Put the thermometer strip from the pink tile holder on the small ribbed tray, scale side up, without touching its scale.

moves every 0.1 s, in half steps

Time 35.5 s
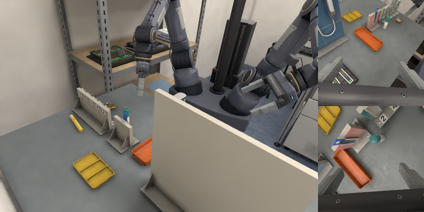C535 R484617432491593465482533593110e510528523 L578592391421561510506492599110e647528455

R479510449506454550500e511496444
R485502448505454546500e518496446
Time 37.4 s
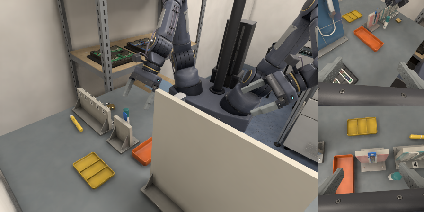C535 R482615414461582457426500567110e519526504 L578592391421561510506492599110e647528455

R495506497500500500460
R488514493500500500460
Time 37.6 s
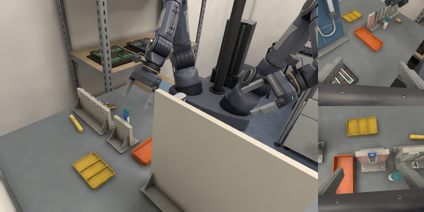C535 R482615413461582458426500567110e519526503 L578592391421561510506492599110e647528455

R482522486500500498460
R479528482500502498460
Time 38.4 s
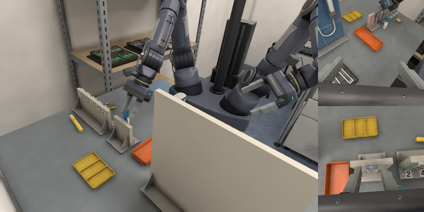C535 R475626407462582458426500567037e517530491 L578592391421561510506492599110e647528455

hold
hold
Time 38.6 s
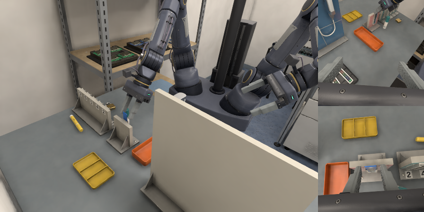C535 R475626407462582458426500567037e516530490 L578592391421561510506492599110e647528455

R500498502500500500479
hold
hold
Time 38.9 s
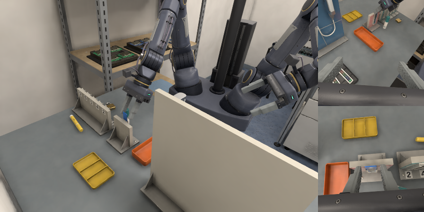C535 R475626407462582458426500567037e516530490 L578592391421561510506492599110e647528455

hold
hold
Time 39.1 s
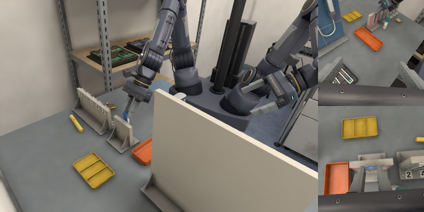C535 R475626407462582458426500567022e516530490 L578592391421561510506492599110e647528455

hold
hold
R500498502498500500493
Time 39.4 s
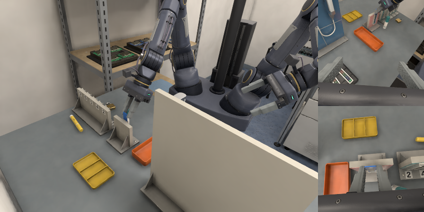C535 R475626407462582458426500567021e516530490 L578592391421561510506492599110e647528455

hold
hold
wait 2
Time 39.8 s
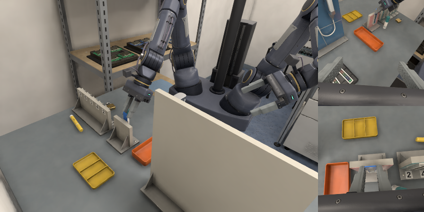C535 R475626407462582458426501567021e517530491 L578592391421561510506492599110e647528455

R500496502 L500494502
R500484502e501484498 L500482502e500484500
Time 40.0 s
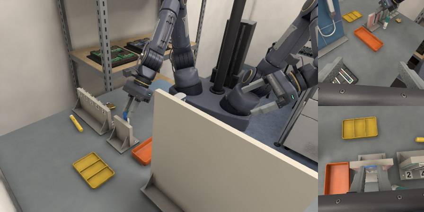C535 R475625407462582458426500567021e517530491 L578591391421561510506491599110e647528455

R500466502e503466497 L501468504e500466498
R500454502e500458500 L501454504e500458500
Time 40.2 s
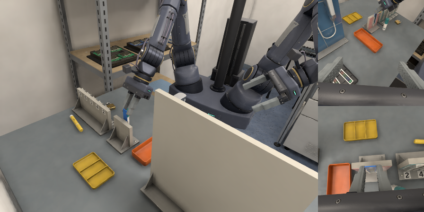C535 R475621407462582457426501567021e517527491 L578587391421561510506492599110e647524455

R500446502e499456506 L500446502e501458504
R500450502e499458504 L500452502e500460500
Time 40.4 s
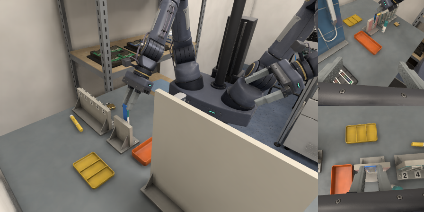C535 R475615406462582457426501567021e517522491 L578581391421561510506492599110e647519456

R501458504e500460498 L500458502e500460498
R500460502e500460498 L500458502e500458498
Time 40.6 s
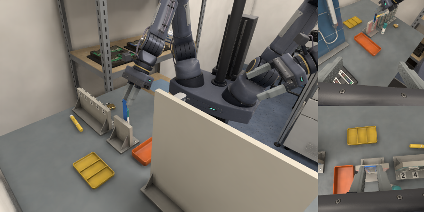C535 R475611407462582457426501567021e517517492 L578576391421561510506492599110e647515456

R500460502e500460498 L500458502e500460498
R500462502e499460496 L499462502e500460498
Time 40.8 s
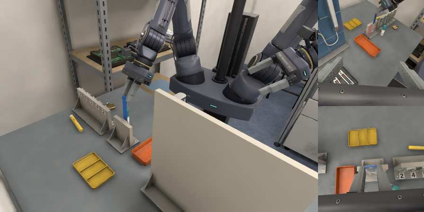C535 R475606406462582457426501567021e517513492 L578572391421561510506492599110e647510456

R500474502e502466489 L499474502e499462494
hold
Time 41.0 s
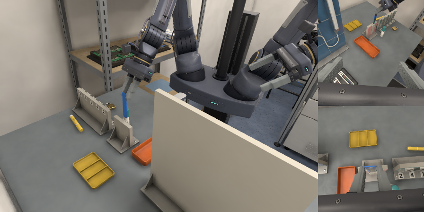C535 R475604406462582458426501568021e517509491 L578570391421561510506492599110e647506455

hold
hold
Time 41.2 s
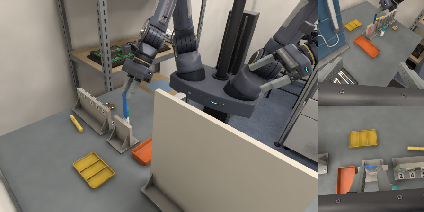C535 R475604406462582458426500567021e517508490 L578570391421561510506491599110e647506455

L501496504
R501496504
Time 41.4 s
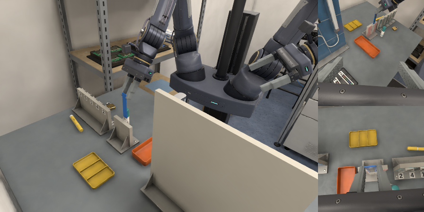C535 R475604406462582458426501567021e517508490 L578570391421561510506492599110e647506455

B502500500
B512500500
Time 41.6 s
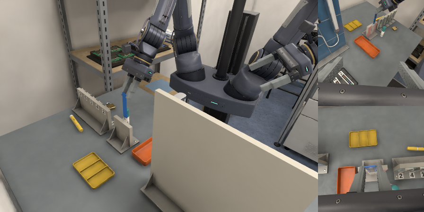C535 R475604406462582457426501567021e517508490 L577570391421561510506492599110e646506455

B527500500
B541500500
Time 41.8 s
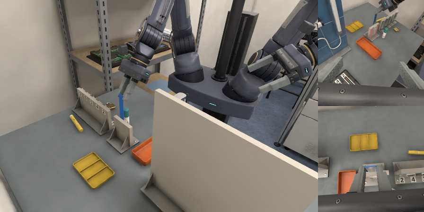C535 R472603403461582457426501567021e514508486 L575569388421561509506492600110e643506451

B548500500
B548500500
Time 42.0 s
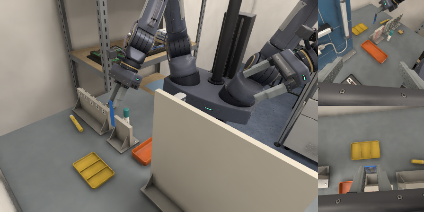C535 R464604391462582458426500567021e508508477 L567570375421561510506492599110e637506442

B540500500
B526500500
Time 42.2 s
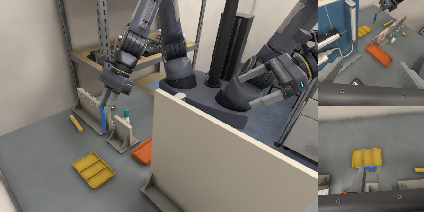C535 R459605384462582458426500568021e502508469 L562570368421561510506491599110e632506434

B511500500
hold
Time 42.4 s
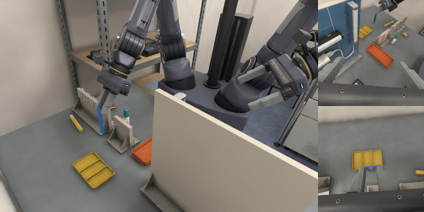C535 R459604383462582458426501567021e501508468 L561570368421561510506491599110e631506432

hold
hold
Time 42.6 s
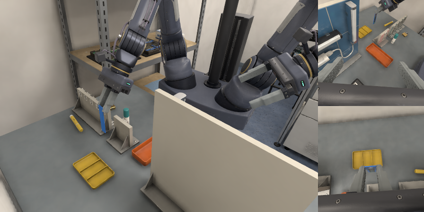C535 R459604384462582457426501567021e501508468 L562570369421561509506492600110e631506433

hold
hold
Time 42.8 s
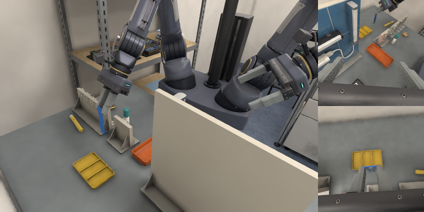C535 R459604383462582458426500567021e501508467 L561570368421561510506492599110e631506432

hold
R501498504 L501498504
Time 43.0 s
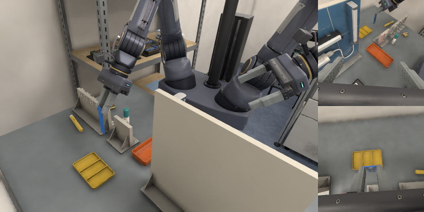C535 R459604383462582458426501567021e501508467 L562570368421561510506492599110e631506432

hold
hold
R497498497498502499500
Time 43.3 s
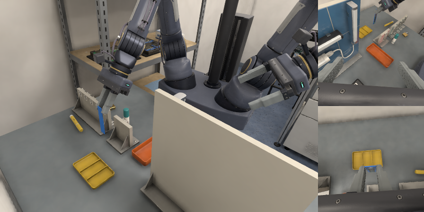C535 R459604383462582458426501567021e501508467 L561570368421561510506492599110e631506432

R494498491492506494500
R487498482487510489500
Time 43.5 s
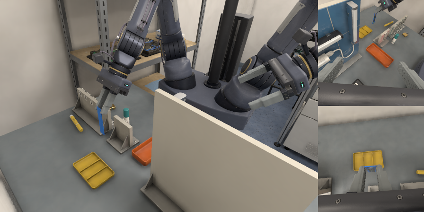C535 R458604382463582456428504569021e500508467 L562570368421561510506492599110e631506432

R484498475482514484500
R481500472478516479500
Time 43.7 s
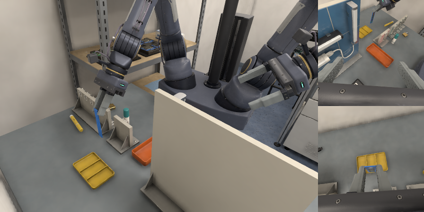C535 R456604379465581453432513572021e498509466 L562570368421561510506492599110e631506432

R481502474478516477500
R482504478477516475500
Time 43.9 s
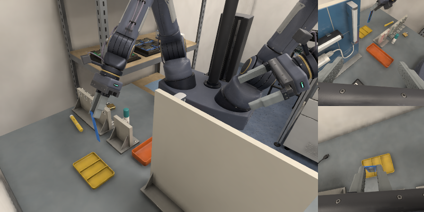C535 R454605376469580448438524575021e494511465 L561570368421561510506492599110e631506432

R482504478477516473500
R483506481481514474500
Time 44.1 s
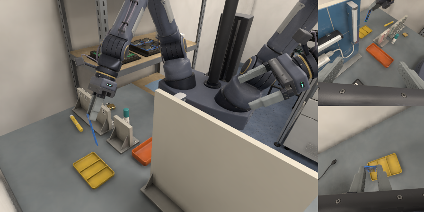C535 R452605373474578443446537576021e489513466 L562570368421561510506492599110e631506432

R486508485483514471500
R486510487483514471500
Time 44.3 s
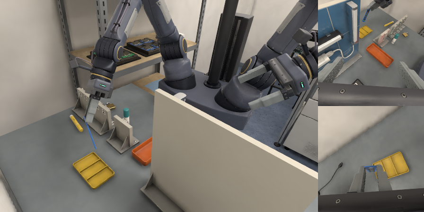C535 R450606371479577440455547576021e483515467 L561570368421561510506492599110e631506432

R487512489485514471500
R487514491486514468500
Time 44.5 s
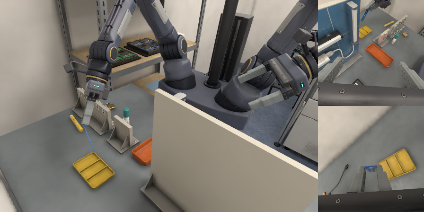C535 R449608370484575436465556575021e477518468 L561570368421561510506492599110e631506432

R490516494488512468500
R491516496490512467500
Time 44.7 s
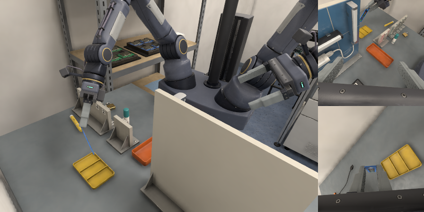C535 R447610369490574433476563574021e471522470 L561570368421561510506492599110e631506432

R491518496491512465500
R491520498492510467500
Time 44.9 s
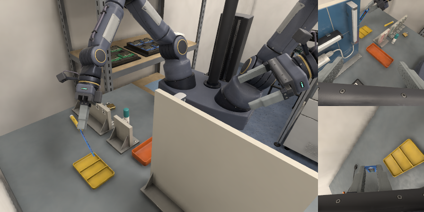C535 R446612368496573431488568573021e465526472 L561570368421561510506492599110e631506432

R492522500494510467500
R494522499496510466500
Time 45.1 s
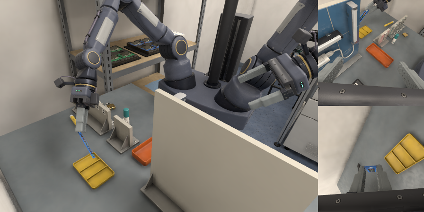C535 R445614368502571430500570571021e460531473 L561570368421561510506492599110e631506432

R494526501497510464500
R495528503499508463500
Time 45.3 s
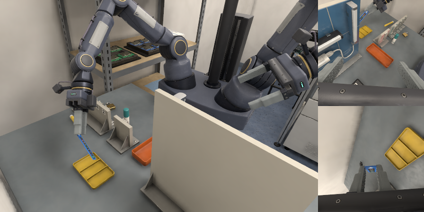C535 R444617368510570429513570570021e455536475 L561570368421561510506492599110e631506432

R495526505500508465500
R497528505502508467500
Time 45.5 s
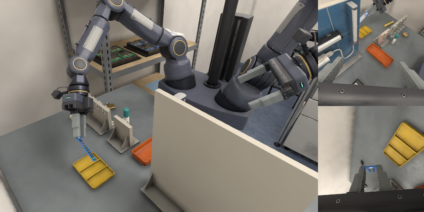C535 R444620368517568428524568570021e452541475 L561570368421561510506492599110e631506432

R499530506504508466500
R499530506506508464500
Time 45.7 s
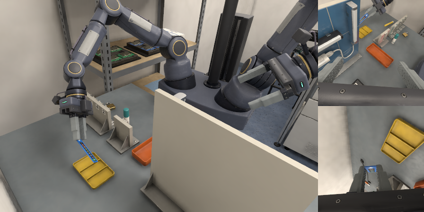C535 R443624368523566429535562570021e449545475 L561570368421561510506492599110e631506432

R498532507508506465500
R499534506510504467500
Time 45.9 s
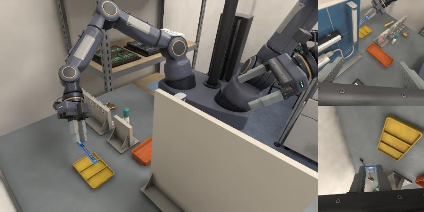C535 R443628369531565430545555570021e447550474 L561570368421561510506492599110e631506432

R501534506510506467500
R501534506513506468500
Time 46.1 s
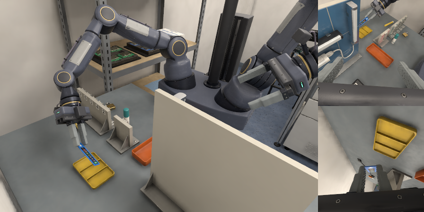C535 R443632369538563432553546571021e446554472 L561570368421561510506492599110e631506432

R502536508515504468500
R504536507515504468500e489552480
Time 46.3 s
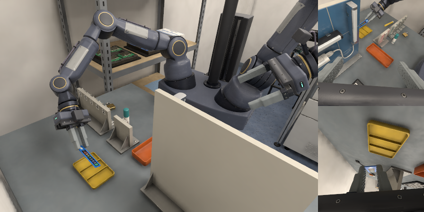C535 R443636370545561435559534573021e445559470 L561570368421561510506492599110e631506432

R504538507517504469500
R502538508518502471500
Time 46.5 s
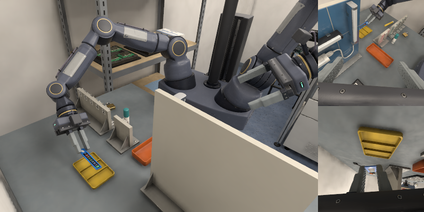C535 R443640371551560438564522574021e444565468 L561570368421561510506492599110e631506432

R503538505518502473500
R505532503515502478500
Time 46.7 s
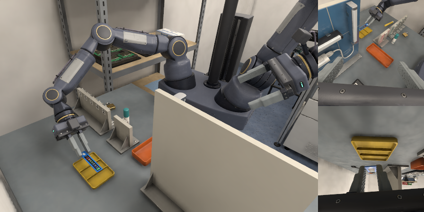C535 R443644371557558442566510574021e443570464 L561570368421561510506492599110e631506432

R505522503511502485500
R503510503506500492500
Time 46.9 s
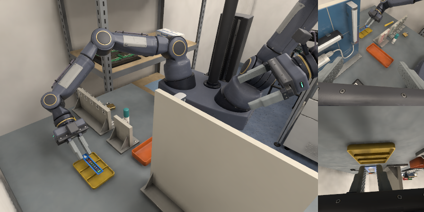C535 R444647372560557444567502574021e444574462 L561570368421561510506492599110e631506432

hold
hold
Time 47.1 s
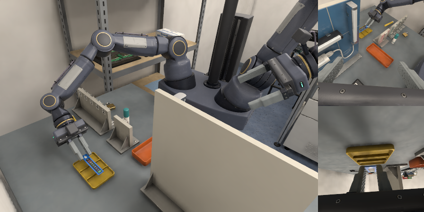C535 R444648372561557445567500574021e444575461 L561570368421561510506492599110e631506432

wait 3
R502498500
hold
